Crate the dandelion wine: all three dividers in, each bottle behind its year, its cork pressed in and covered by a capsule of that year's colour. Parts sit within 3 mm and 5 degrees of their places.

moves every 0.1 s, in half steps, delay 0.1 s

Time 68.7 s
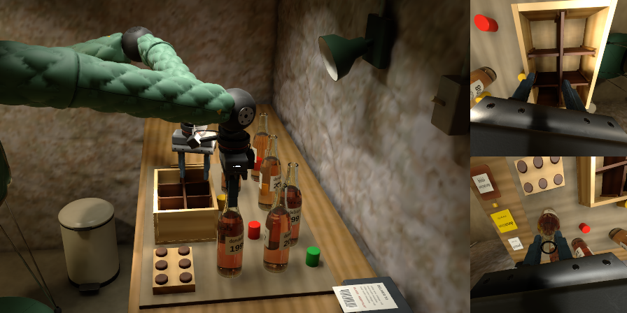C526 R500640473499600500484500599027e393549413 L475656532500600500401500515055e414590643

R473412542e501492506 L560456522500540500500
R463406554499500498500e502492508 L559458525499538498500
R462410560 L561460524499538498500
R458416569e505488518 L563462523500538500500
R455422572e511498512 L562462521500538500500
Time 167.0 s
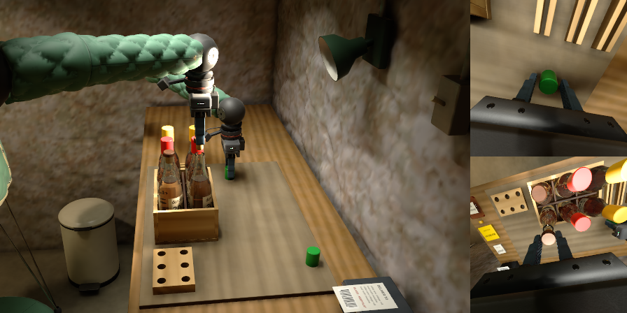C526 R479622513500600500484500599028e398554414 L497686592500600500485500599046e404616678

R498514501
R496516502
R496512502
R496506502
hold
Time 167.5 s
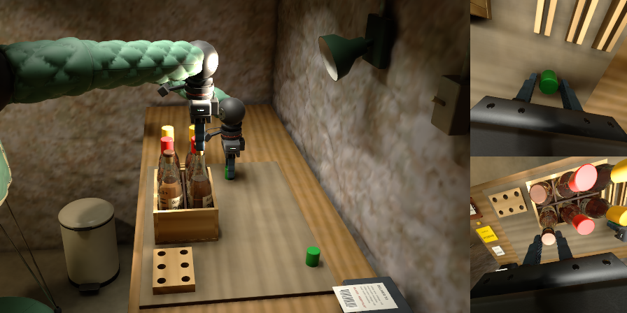C526 R479626513500600500484500599028e399555414 L497686592500600500485500599046e404616678

hold
hold
R498512501e520516507
R498526501e523520508
R498536501e523520508
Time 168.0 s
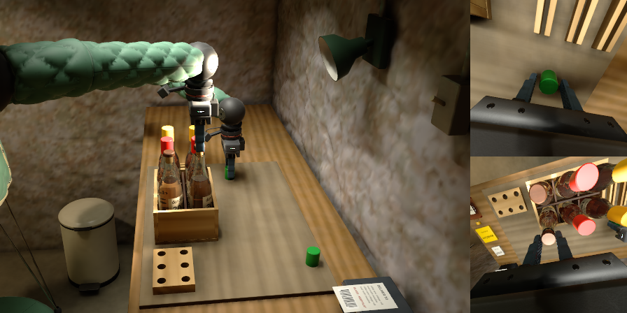C526 R479627513500600500484500599028e399555414 L497685592500600500485500599046e404616678

R496530502e521516509
R496536500
R497544499
R497542499
R498538501
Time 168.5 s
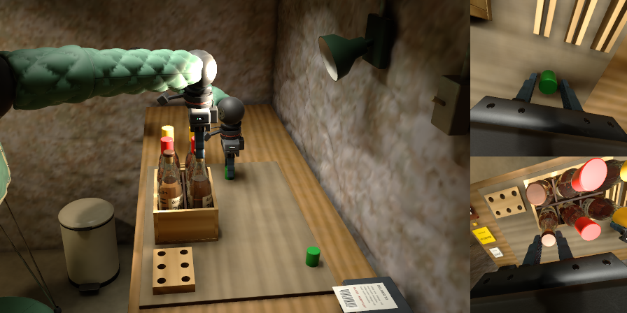C526 R479631513501600500484500599028e401557414 L497685592500600500485500599046e405616678

R498522501
R496510500
R496502500
R496498500
hold
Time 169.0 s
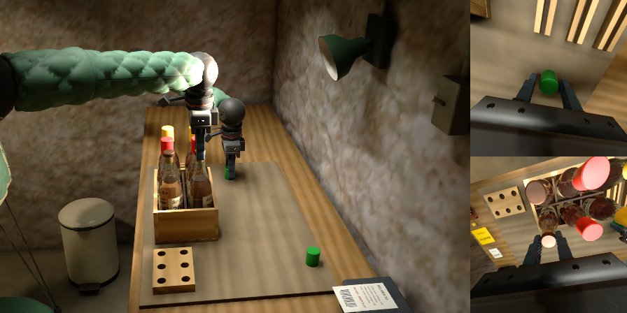C526 R479632513500600500484500599028e401557414 L497686592500600500485500599046e404616678

hold
hold
hold
R496498502498500501519 L498498501500500500484
hold
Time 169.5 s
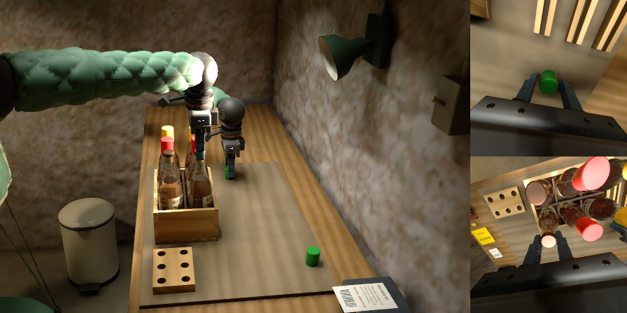C526 R479632512501600500484500599028e400557413 L497685592500600500485500599046e404616678

hold
hold
R498494501 L498494501
R498482501 L497478499
R501470502501500497500 L495458491
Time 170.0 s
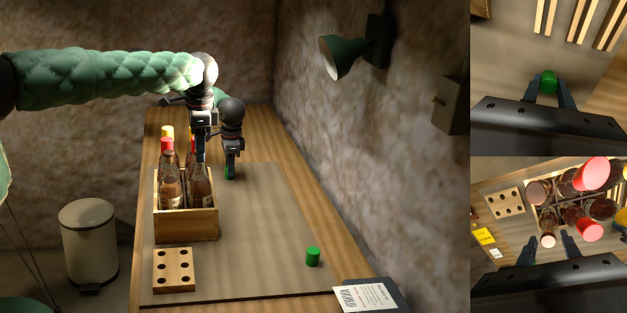C526 R479632512500600500484500599047e401557414 L497685592500600500485500599032e404616678

R517474502502500495500 L493436474
R538488500501500490500 L490420457
R565510494500500488500 L488414445
R582528487502500487500e541528525 L488412440
R590542478502500487500e543538520 L486408437e518458449
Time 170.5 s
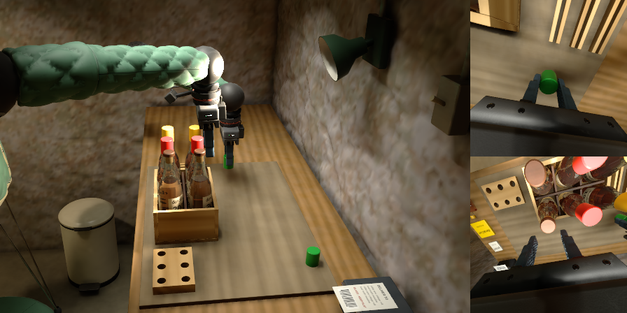C526 R487629512506600501484500599047e401556416 L495670584500600500485500599032e406609674

R587548468501500486500e540540515 L485410435e519458447
R585552463501500486500 L483406432e516460446
R580556459501500486500 L481408431e518464440
R579558457501500486500 L481412433
R579556457503500485500 L481414433
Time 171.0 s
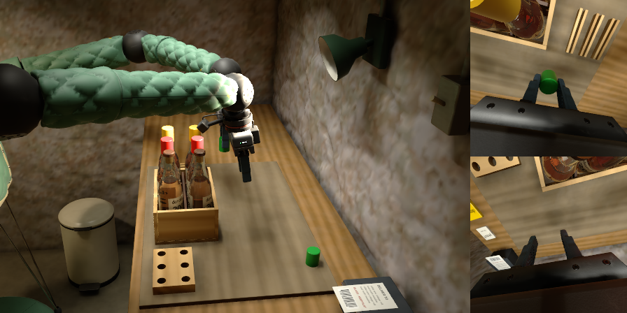C526 R510642504516599502484500599047e409565417 L492647567500600500485500599032e409595663

R580556459503500485500 L479414432
R582558458501500486500 L475414429
R581558460502500487500 L471416427
R582558462502500487500 L466422425
R578556464501500486500 L456438424
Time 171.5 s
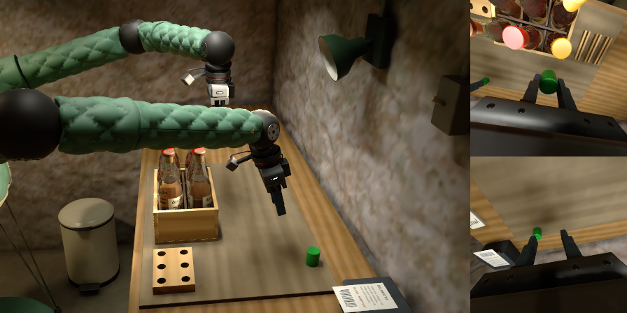C526 R531658493527596504484500599047e415574418 L487625548500600500485500599032e410584649

R575554466501500486500 L444450419e507474437
R564546472501500486500 L436470416
R549536478501500486500 L433486416
R532528487502500487500 L432502417
R517522493501500490500 L435506422
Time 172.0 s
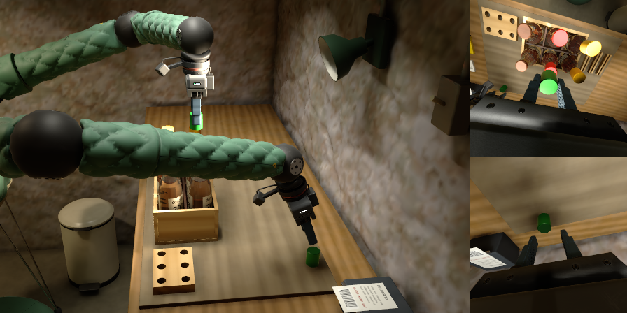C526 R550672484538592506484500599047e421583422 L473615526500600500485500599032e411576636

R506510499 L440512432
L453514448
L468518467
R496496502 L481516483
L490510494
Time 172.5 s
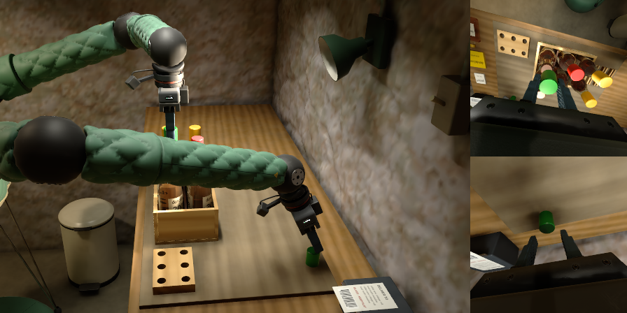C526 R552675483542591507484500599047e422585422 L460619510500600500485500599032e412576627

hold
hold
hold
hold
R498508501 L498500501
R498524501 L498504501
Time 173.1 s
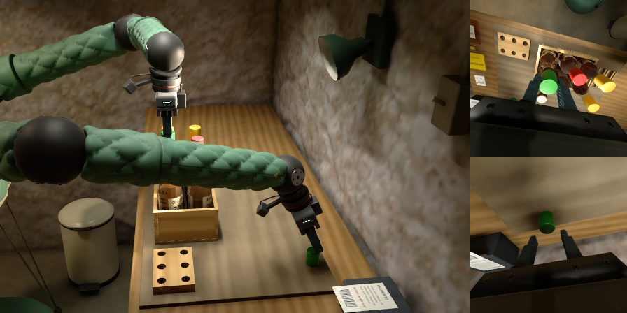C526 R552675483542591507484500599047e422585422 L460621509500600500485500599032e413577627

R498536501 L498512501
R496536502e523524522 L496516502e507514492
R496528502e521514525 L496522502
R496514502e519506526 L496524502
L496532502
